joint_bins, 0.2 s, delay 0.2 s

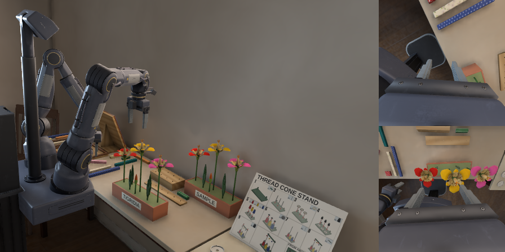R joints -24 13 -1 92 -18 84 22, 405 -146 411, 0 0 -100, 9 -100 0, 90. L joints -37 24 -17 133 -22 34 100, 302 119 182, -1 0 -100, 86 -50 -1, 50. Torso joints 577. Base. Camera -552 -1445 925, 68 67 -30, 72 -69 8

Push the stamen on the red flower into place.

132 126 125 124 128 131 119 233 128 128 128 128 128 128 128 116 128 128 128 128
